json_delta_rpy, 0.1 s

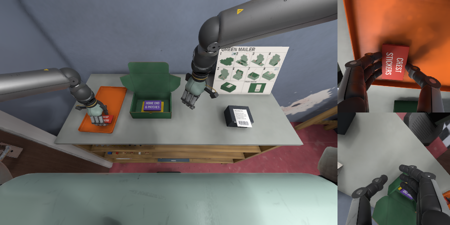R 482 -115 1020, 0 0 -100, -71 71 -1, 26, tips 0 -23 145, 23 21 146, 0 21 146, -23 21 147. L 487 392 844, -1 1 -100, 100 -2 -1, 51, tips 0 35 145, 23 -33 147, 0 -33 146, -23 -34 146. Base. Head 0 57. Camera 125 1 1470, 54 0 -84, 0 -100 0

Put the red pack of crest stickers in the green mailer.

{"left": {"position": {"x": 8.0, "y": -7.9, "z": 17.3}, "grip": 0.28}}
